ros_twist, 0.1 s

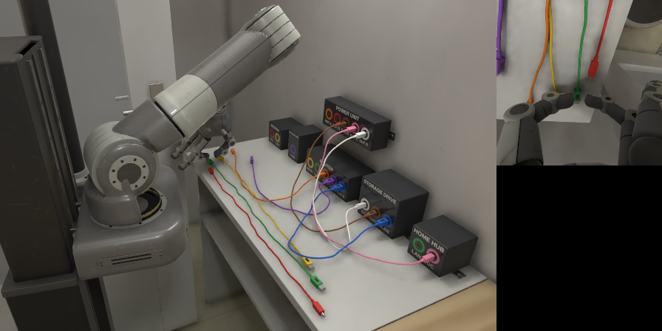R 308 508 36, -9 18 -98, -97 -26 4, 17, tips 0 -21 158, 30 119 162, 0 19 160, -30 122 159. Camera 123 -699 648, 22 85 -47, 97 -25 0

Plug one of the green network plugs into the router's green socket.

twist: {linear: {x: 0.010, y: -0.023, z: -0.092}, angular: {x: 0.00, y: 0.00, z: 0.00}}
gripper: {position: 0.017}
thumb: {thumb_x: 0.000, thumb_y: 0.000, thumb_z: 0.000}
index: {index_x: 0.000, index_y: 0.000, index_z: 0.000}
middle: {middle_x: 0.000, middle_y: 0.000, middle_z: 0.000}
ring: {ring_x: 0.000, ring_y: 0.000, ring_z: 0.000}
